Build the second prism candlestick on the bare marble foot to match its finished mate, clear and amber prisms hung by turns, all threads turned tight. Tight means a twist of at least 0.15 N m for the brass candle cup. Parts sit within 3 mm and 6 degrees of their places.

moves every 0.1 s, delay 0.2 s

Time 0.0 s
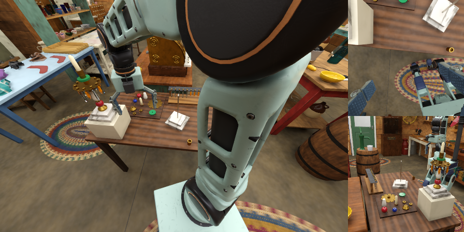C548 R459593343500600500597500526138e514503277

hold
R500497500
R500491500e500491500
R500484500e500482500
R500484500e499481501
R500489500e500488501
Re500495500
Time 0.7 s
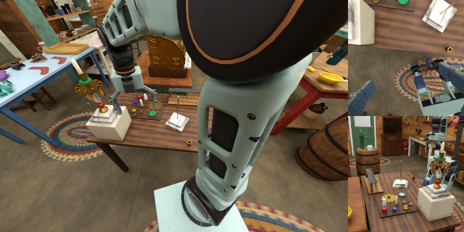C548 R459593343500600500597500526138e514503277

hold
hold
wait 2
R500501501
R502506506501500498500
R504513514503499495500
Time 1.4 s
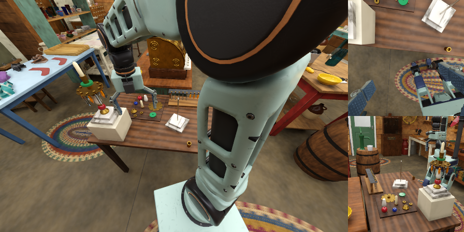C548 R459594343500600500597500526138e514503277

R506520521505498493500e491505517
R507526527506497492500e491507524
R508531534506496492500e490509530
R505535538507494493500e491511536
R502538540507492494500e496514540
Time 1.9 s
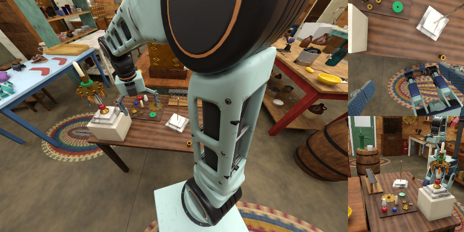C548 R462606356513599509594485530138e509506289

R499539541507491497500e502517543
R494539540507490501500e508519544
R488535538508490505500e515521543
R482530536508490509500e521523541
R478523534507491512500e526524537
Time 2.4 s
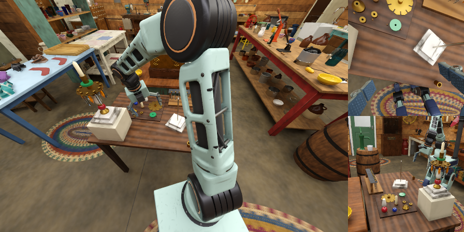C548 R461625375515597521588477542138e510516313

R477515532506493514500e529524533
R477507529506494515500e531523528
R480500525507495515500e530520521
R483495522506497513500e527517515
R487493517505498511500e522513511
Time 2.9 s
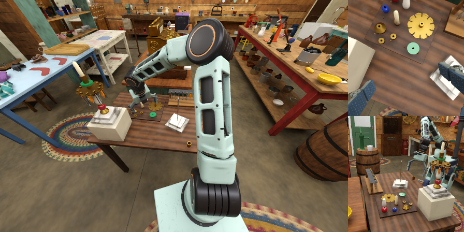C548 R449634394487593534585493552138e525529330

R492494512504498508500e516508506
R496496506502499504500e508504503
hold
hold
hold
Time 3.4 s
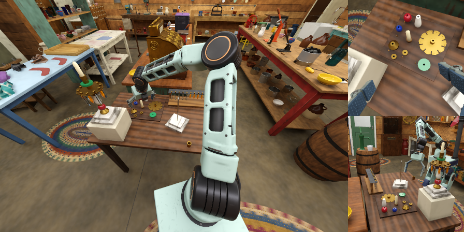C548 R445631400476589538584500554138e532534334

hold
R498495502
R494491505
R485495513500499500500
R477504521500498500500
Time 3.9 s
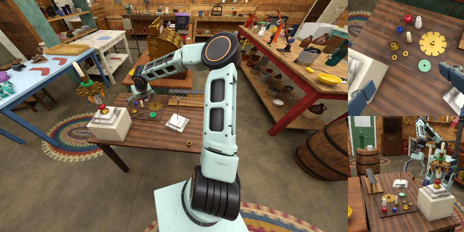C548 R444629401476589538584500554138e531534334

R472513527500498500500
R470519528500498500460e474534522
R470525527501498500460
R471529527501498501460
R472531525501498501460
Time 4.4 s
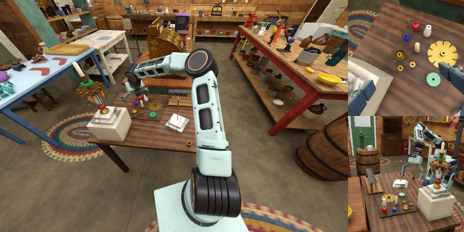C548 R429637414475590536582500557131e518549345

R475533524501498501460
R476535522501497501467
R479538520
R484538515502498500500e477538504
R488537511e482535502
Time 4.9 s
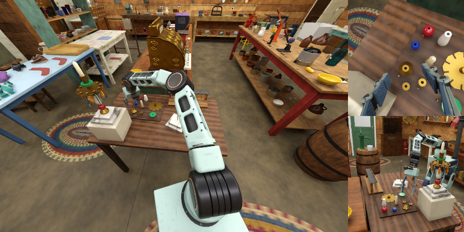C548 R416656427472590535579501561072e502571350

R493528507
R497518503501499501500
R499508501
hold
hold
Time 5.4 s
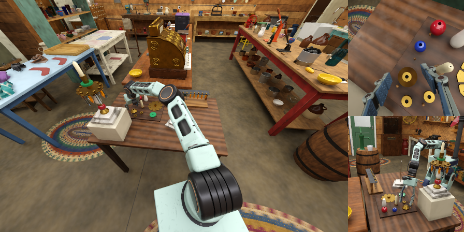C548 R412669430471589535578500563072e496583351

hold
R500504499
R499510498500501500500
R499515498
R499516499
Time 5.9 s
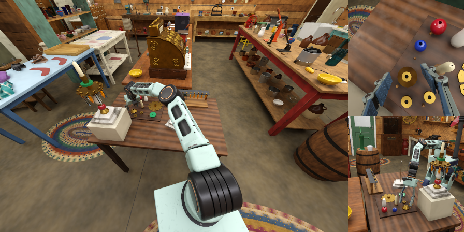C548 R412671430471589536578500562072e496584351

R500513500
R500509500
R500505500
R500502500
hold
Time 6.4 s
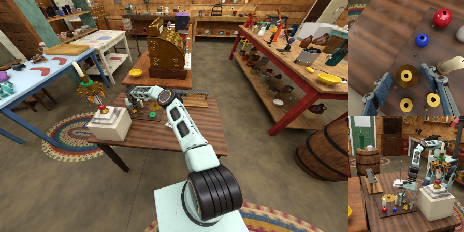C548 R412677429472589536578500562072e495587351

R500500500500500500474
hold
hold
hold
hold
hold
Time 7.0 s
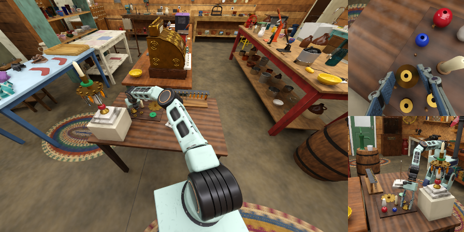C548 R411677430472589536578500562053e495587351

R500499500
R500492500500500500490
R501484500
R506476496500499500500
R511471491500498500500
R520467485499497500500e533466503
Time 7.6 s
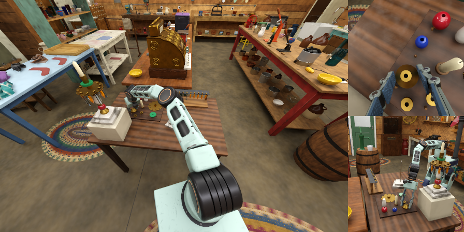C548 R412673429472589536578500562053e497582351

R528467479499496499500e541463501
R532468476499495500500
R534468475499495500500
R534470475499495499500
R535471475499495499500
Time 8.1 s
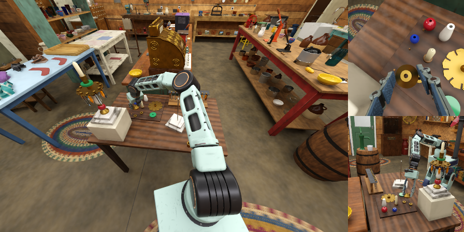C548 R426655419469589534574500567053e519560350

R535471475499494500500e542473485
R535471475499494500500e542477483
R535473475499495500500e540479481
R536472475499494500500
R536472476499494500500
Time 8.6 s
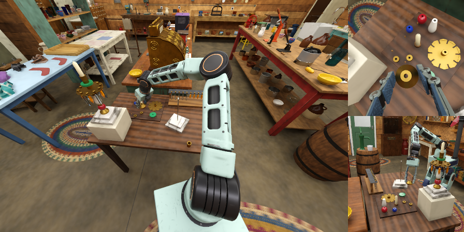C548 R447638404466589531567499575053e541544340

R537472476499494499500
R536473476499494499500
R537473477499494500500e540493472
R538473478499495500500e541498471
R538473478499495500500
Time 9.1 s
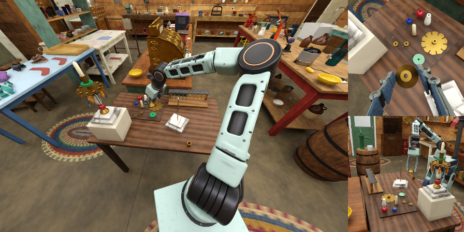C548 R467623390463589527558499581053e563535324

R538473479499495500500
R539473481499495500500
R539473485499495500500
R536475489499496500500
R527482497499497500500e518510486
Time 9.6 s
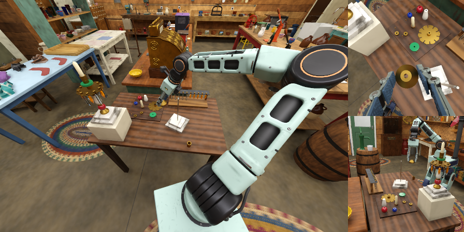C548 R487610380462589524552499586053e582535306

R517489503e511510496
R508495504e505505500
Re501501500
hold
hold
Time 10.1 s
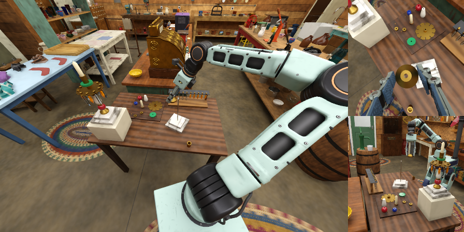C548 R497603379461589522549500587053e587538302

R503500506
R506500512
R511500520
R514499527
R516499530
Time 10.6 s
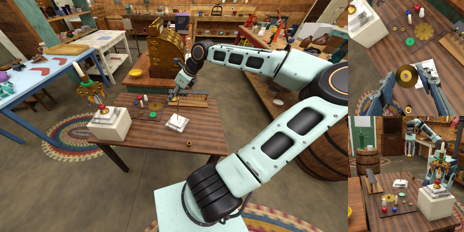C548 R499603382461589522549500587053e587540304

R514500528
R511500521
R507500513
R504500505
R501500501
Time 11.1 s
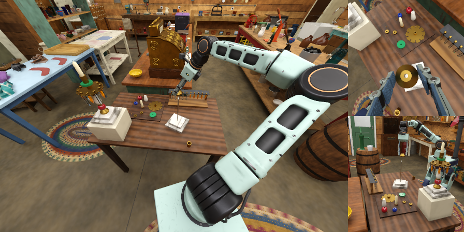C548 R507603397461589522548500587053e586544311

hold
hold
R501504499
R502509498
R502515499e506509501
